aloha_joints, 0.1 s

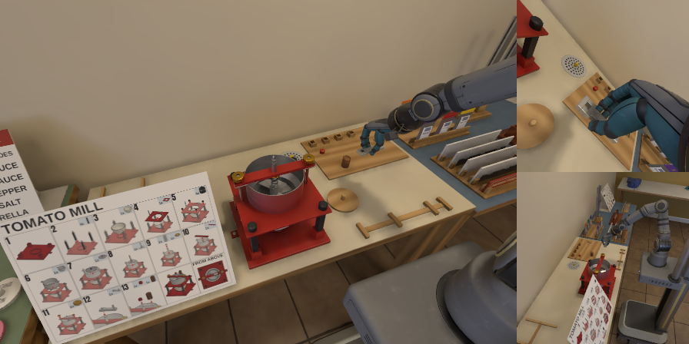R joints 74 25 62 124 -38 11 10, 479 -75 965, 0 1 -100, 100 8 0, 11, tips 13 27 105, 18 52 105, 3 51 106. Torso joints 588. Base. Camera 41 370 1409, 71 -18 -68, -30 -95 -6
[1.287, 0.439, 1.084, 2.161, -0.663, 0.194, 0.175, 0.14, 0.013, 0.027, 0.105, 0.018, 0.052, 0.105, 0.003, 0.051, 0.106, 0.588, 0.000, 0.000, 0.000]

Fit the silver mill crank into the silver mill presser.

[1.129, 0.324, 1.110, 2.110, -0.589, 0.277, 0.306, 0.00, 0.014, 0.039, 0.101, 0.017, 0.046, 0.103, 0.004, 0.047, 0.104, 0.588, 0.000, 0.000, 0.000]
